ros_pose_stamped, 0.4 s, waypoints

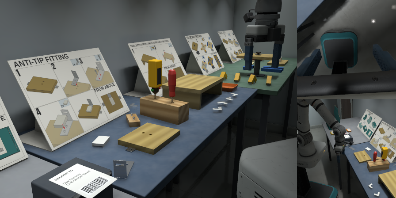R 446 -106 1036, 0 0 -100, 4 -100 0, 99. Base. Camera -230 525 1179, 90 -33 -28, -35 -94 -1
pose: {position: {x: 0.4460, y: -0.1059, z: 1.0358}, orientation: {x: 1.000, y: 0.018, z: 0.000, w: 0.001}}
gripper: {position: 0.0985}
base: {forward: 0.0000, left: 0.0000, turn_left: 0.000}

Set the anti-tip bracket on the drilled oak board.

pose: {position: {x: 0.4280, y: -0.0034, z: 1.0169}, orientation: {x: 0.993, y: 0.119, z: 0.001, w: 0.000}}
gripper: {position: 0.0450}
base: {forward: 0.0009, left: 0.0000, turn_left: 0.000}
